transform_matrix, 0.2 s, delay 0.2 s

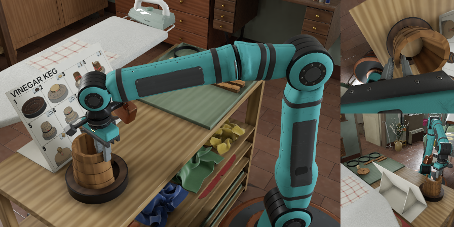R 506 417 149, 0 0 -100, 100 -8 0, 21. Camera -172 965 938, 49 -63 -60, -79 -62 0
matrix: 0.079 0.997 0.001 0.506 0.997 -0.079 -0.002 0.417 -0.002 0.001 -1.000 0.149; gripper: 0.021

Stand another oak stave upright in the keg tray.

matrix: 0.079 0.997 0.004 0.506 0.997 -0.079 0.000 0.415 0.001 0.004 -1.000 0.167
